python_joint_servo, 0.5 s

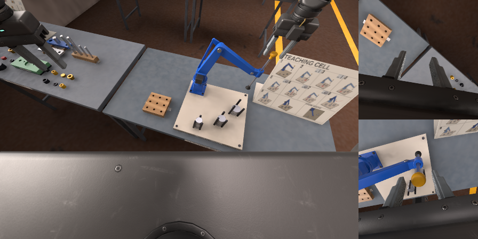R joints 127 35 -135 82 -73 32 -31, 576 -395 329, 0 0 -100, -32 -95 0, 52. L joints 151 49 -133 118 -80 35 -24, 419 389 402, 0 0 -100, -15 99 0, 48. Torso joints 809. Base. Head 0 64. Camera 111 1 657, 43 0 -90, 0 -100 0
right.servo_j([2.214, 0.613, -2.348, 1.436, -1.280, 0.556, -0.540])
right.gripper.move(0.052)
left.servo_j([2.631, 0.856, -2.329, 2.058, -1.396, 0.611, -0.422])
left.gripper.move(0.048)
torso.move(0.809)
base.move(0.000, 0.000, 0.000)
head.move(0.000, 1.121)

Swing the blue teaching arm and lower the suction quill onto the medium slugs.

right.servo_j([2.212, 0.612, -2.348, 1.435, -1.279, 0.556, -0.540])
right.gripper.move(0.000)
head.move(0.001, 1.119)
